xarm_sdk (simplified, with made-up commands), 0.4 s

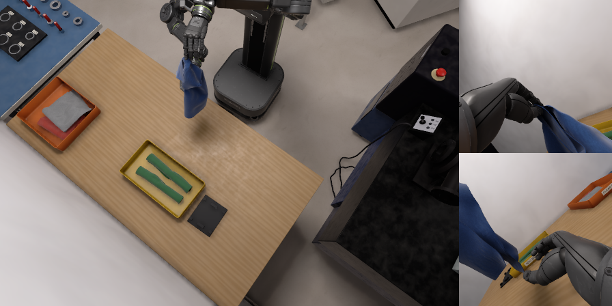R 582 20 976, 56 82 -8, 82 -57 0, 30, tips 12 18 105, 17 60 105, 3 61 106, -11 61 102, -23 63 92. L 622 89 1312, 63 21 -74, -71 -23 -67, 0, tips 13 -37 104, 18 -46 107, 3 -38 105, -11 -38 102, -24 -40 91. Base. Camera 1012 503 2095, -24 -16 -96, -55 83 0
right.set_servo_cartesian([582.0, 20.3, 976.2, -177.8, -85.5, 53.4])
right.set_gripper_position(313)
right.move_thumb(12.4, 18.2, 104.9)
right.move_index(17.5, 60.3, 105.3)
right.move_middle(3.3, 60.6, 105.6)
right.move_ring(-10.6, 61.3, 102.0)
right.move_little(-23.3, 63.3, 91.6)
left.set_servo_cartesian([622.1, 88.7, 1311.7, -138.1, 0.2, -71.7])
left.set_gripper_position(0)
left.move_thumb(12.8, -36.8, 103.5)
left.move_index(18.4, -45.6, 106.5)
left.move_middle(2.9, -37.9, 105.1)
left.move_ring(-11.0, -38.1, 102.3)
left.move_little(-23.5, -40.2, 91.3)
base.move(0.0, 0.0, 0.0)

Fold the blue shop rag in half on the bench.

right.set_servo_cartesian([602.9, 50.5, 979.5, -177.2, -86.0, 52.3])
right.set_gripper_position(319)
right.move_thumb(12.4, 17.7, 105.0)
right.move_index(17.4, 60.6, 105.3)
right.move_middle(3.3, 59.9, 104.8)
right.move_little(-23.3, 63.1, 91.6)
left.set_servo_cartesian([621.9, 89.1, 1311.9, -138.0, 0.2, -71.7])
left.move_thumb(18.2, -71.5, 80.0)
left.move_index(15.1, -18.9, 92.7)
left.move_middle(5.0, -27.2, 98.1)
left.move_little(-23.3, -41.0, 91.3)
base.move(-0.1, 0.2, 0.0)
